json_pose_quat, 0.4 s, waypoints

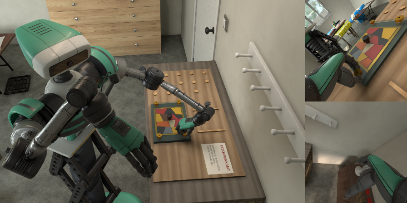R 508 -305 691, 0 0 -100, 100 0 0, 96, tips 15 -12 123, 21 106 124, 4 106 125, -13 107 122, -28 104 102. L 393 379 62, -5 -1 -100, 99 14 -5, 19, tips 16 -29 124, 24 -63 125, 7 -64 125, -10 -42 56, -22 -42 51. Base. Camera 797 -716 1319, -36 66 -66, 89 45 -4
{"right": {"position": [0.508, -0.305, 0.691], "rotation": [0.000, 0.707, 0.707, -0.002], "gripper": 0.096, "thumb": [0.015, -0.012, 0.123], "index": [0.021, 0.106, 0.124], "middle": [0.004, 0.106, 0.125], "ring": [-0.013, 0.107, 0.122], "little": [-0.028, 0.104, 0.102]}, "left": {"position": [0.393, 0.379, 0.062], "rotation": [0.017, -0.654, -0.756, 0.021], "gripper": 0.019, "thumb": [0.016, -0.029, 0.124], "index": [0.024, -0.063, 0.125], "middle": [0.007, -0.064, 0.125], "ring": [-0.010, -0.042, 0.056], "little": [-0.022, -0.042, 0.051]}, "base": [0.000, 0.000, 0.000]}

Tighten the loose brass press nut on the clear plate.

{"left": {"position": [0.392, 0.378, 0.062], "rotation": [0.012, -0.425, -0.905, 0.021], "gripper": 0.024, "thumb": [0.016, -0.028, 0.124], "index": [0.024, -0.065, 0.125], "middle": [0.006, -0.067, 0.126], "ring": [-0.011, -0.042, 0.057]}}
